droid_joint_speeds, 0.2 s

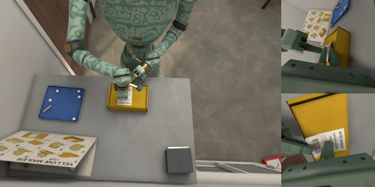R joints 58 15 -67 89 92 -121 15, 463 -47 76, 4 0 -100, 100 1 4, 0. L joints -8 4 -31 108 36 -24 -107, 405 -41 81, 72 -66 -21, -29 -1 -96, 10. Torso joints 360. Base. Camera 833 68 1029, -37 -3 -93, -6 100 -1

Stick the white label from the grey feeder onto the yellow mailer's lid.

[0.00, 0.00, 0.00, 0.00, 0.01, 0.00, 0.00, 1.00, -0.20, -0.03, 0.04, 0.25, -0.05, -0.24, 0.13, 0.91, 0.001, 0.000, 0.000, 0.00]
